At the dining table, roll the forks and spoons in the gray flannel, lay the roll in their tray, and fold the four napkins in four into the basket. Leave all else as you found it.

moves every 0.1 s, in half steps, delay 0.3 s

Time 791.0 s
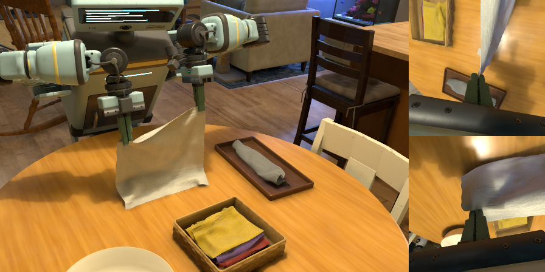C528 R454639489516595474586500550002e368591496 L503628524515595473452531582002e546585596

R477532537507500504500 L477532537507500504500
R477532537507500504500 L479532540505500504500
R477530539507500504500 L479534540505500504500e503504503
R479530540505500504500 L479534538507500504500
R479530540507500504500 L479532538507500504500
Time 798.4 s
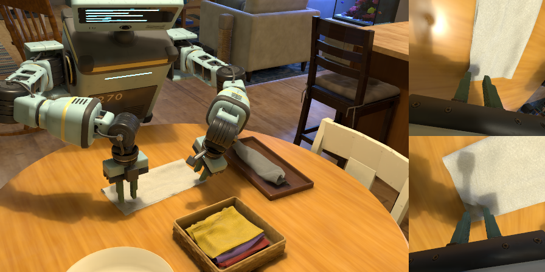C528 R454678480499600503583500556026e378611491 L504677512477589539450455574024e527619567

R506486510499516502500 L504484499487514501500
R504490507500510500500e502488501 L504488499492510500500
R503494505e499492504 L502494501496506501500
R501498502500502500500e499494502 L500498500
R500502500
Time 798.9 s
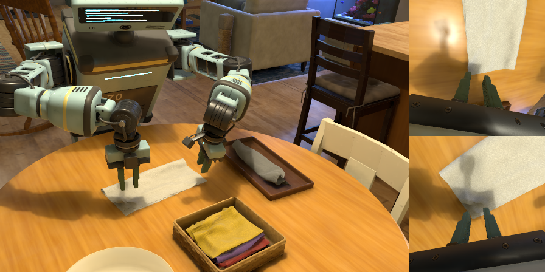C528 R455670482499600502593501537026e379607492 L506670512484595528465468588024e532613571

hold
R500500500500502500504 L500500500500502500508
R500498506500510500500 L499500502500506500500
R503498511500518500500 L499502502498512499500
R504498516498528499500 L499502502496520501500
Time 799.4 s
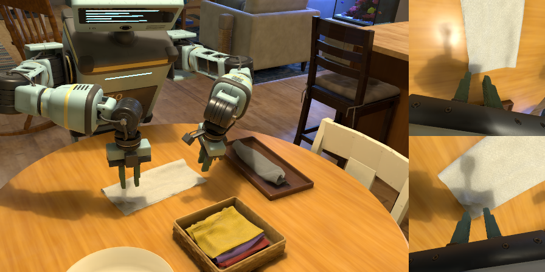C528 R455669483499600502594500535026e379606492 L506669512484595526467470590024e533612572

R505498520498534499500 L499502502494524500500
R504496522500536500500 L501500502494526500500
R506496522500536500500 L499500502493526502500
R506498522500536500500e503486503 L501502502493524502500
R506498522500536500500 L499502502494524500500
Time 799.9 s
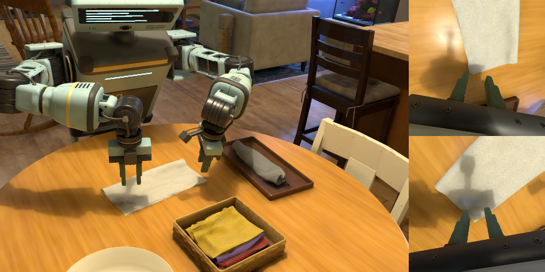C528 R456669486499600501599501516030e379605492 L506669512487596525480472594032e534612572

R506498522500536500500 L499502502494526500500
R506500522500536500500 L498502501494526500500e505494505
R506500522498536499500 L499502502493526502500
R506500522498538499500 L499500502493524502500
R508500523500536500500 L499502502494524500500
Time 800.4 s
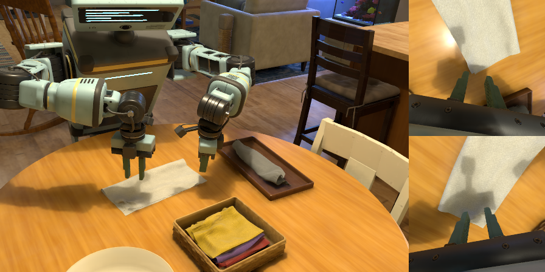C528 R457668492500600501599501485030e381603493 L506669512492597522501478597032e535612573

R508500525501536498500 L499502502494524500500
R508500525501536498500e507486504 L499502504496522501500
R508500525500538500500e509484505 L499502504498522499500
R509500527500538500500 L499504504498522499500
R509502527500536500500 L498504501498520501500
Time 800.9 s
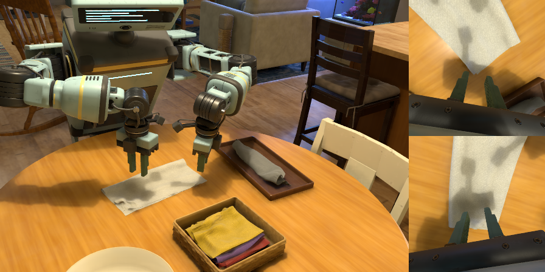C528 R459668498500600500587500450030e382602493 L506670513496598518526484595032e537612575

R509502527501536498500 L499504502498520501500
R507500527501536498500 L499504504496520499500
R509500527500536500500 L499506504496520499500e503494503
R511502528500538500500 L497504503498520499500
R511502528500538500500 L499504502498520499500
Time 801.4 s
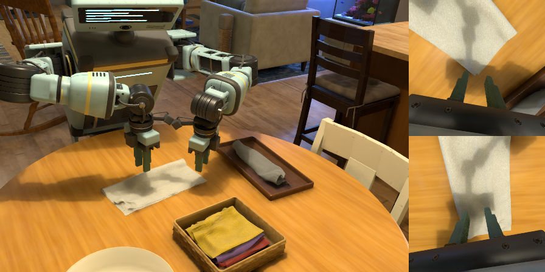C528 R462668506501600500565499424030e385599494 L505671514498599516544486589032e537612576

R509502527500536500500e517486507 L499504502498520499500
R511502526501536498500 L499504502498520501500
R514500525501536498500 L499504502498520501500
R514502525500536500500 L498506501498516499500
R516502525500536500500 L498504501498512499500
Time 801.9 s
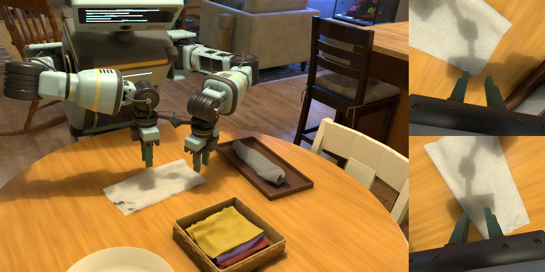C528 R464668513501600499535499406030e390597495 L505672515502599513560488579032e538612576

R514504525501536498500 L498504501498508499500
R514504525501538498500e520488510 L499504502498508499500
R514504525501538498500 L498504501501508498500
R516504525499536498500 L499504502501508498500
R518504524499536498500 L498504499498508499500
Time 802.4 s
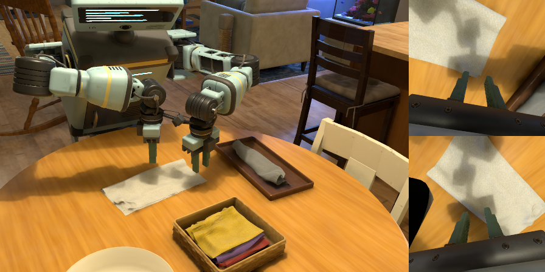C528 R468669520501600498502498400030e395596497 L505673515503599511570490570032e539612577

R520506524500536500500 L499504502498508499500
R523506521500536500500 L499504502500508500500
R525508522501536498500 L500504500500506500500
R528510520501538498500e531496515 L498506499500506500500
R532510519501538498500e536496518 L498506501
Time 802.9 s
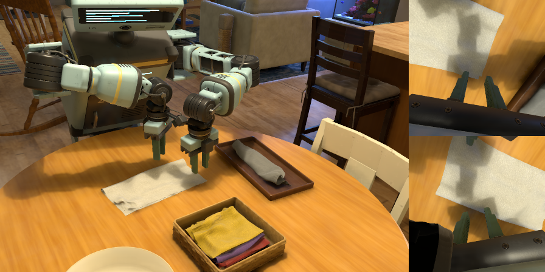C528 R472670526502600497468498405030e402594500 L504674515505599510575489565032e539613577

R536512520501536498500e536500518 L499508502
R537516523501534498500 L499508502
R536516520501530498500 L498508499
R533514517501526498500 L498508499
R525512515501520498500
